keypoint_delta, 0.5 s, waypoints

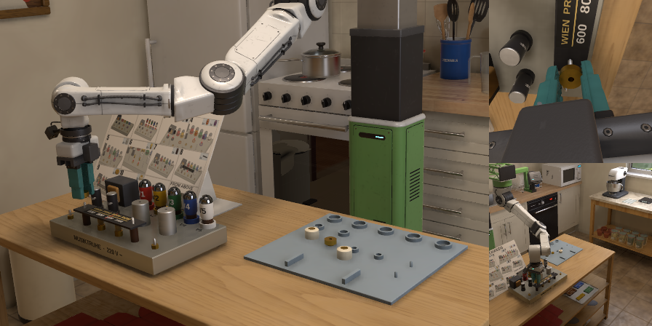R -396 482 1522, 0 100 0, -44 0 -90, 26. Base. Camera 608, -1 27 96, 100 5 0

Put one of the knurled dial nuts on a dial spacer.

R501522500496499494502499505 B500500500
